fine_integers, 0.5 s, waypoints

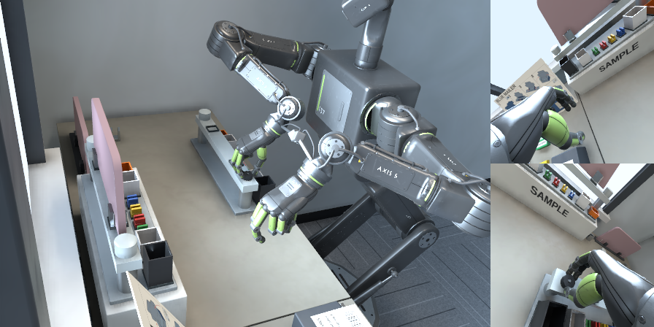R 329 2 127, 0 0 -100, 99 -11 0, 20, tips 14 30 124, 24 66 125, 6 64 125, -10 42 56, -22 42 51. L 412 361 224, 0 1 -100, -99 -13 0, 51, tips 15 -14 124, 24 -80 125, 6 -80 125, -10 -41 66, -21 -39 60. Base. Camera 793 1056 879, -33 -78 -53, -94 33 10
32946,183,12744,23430,20883,-8,1960,1382,3028,12371,2443,6566,12501,583,6411,12481,-1045,4180,5612,-2171,4170,5111,41194,36119,22417,-23532,20709,109,5078,1507,-1392,12447,2386,-7986,12510,619,-7954,12544,-975,-4055,6551,-2142,-3911,5959,0,0,0

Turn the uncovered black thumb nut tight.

33164,298,12776,28471,13010,-58,513,1970,6813,10482,2125,4667,11813,522,4545,11598,-1056,4286,5553,-2124,4164,5127,41203,36208,22363,-23543,20711,112,5134,1490,-1325,12424,2399,-8002,12524,622,-7959,12540,-978,-4052,6524,-2104,-3920,5913,-1,3,0
